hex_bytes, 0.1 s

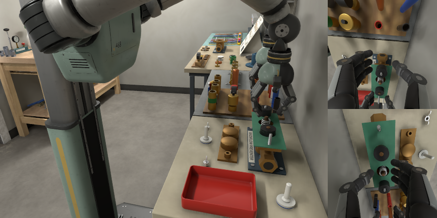R 303 327 674, -2 100 1, -96 -2 29, 39, tips 0 -29 145, 23 28 147, 0 28 147, -23 28 147. L 349 318 834, -2 100 0, 96 2 -28, 47, tips 0 33 145, 23 -31 147, 0 -31 147, -23 -31 147. Base. Camera 468, -2 42 91, 100 5 0

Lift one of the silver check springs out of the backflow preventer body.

7857FE80C800800800AFE8008008008008008008008008008008008008217FF802800800800C6C80080F7FA8007E77FA8007E97F88007E77FA800800800
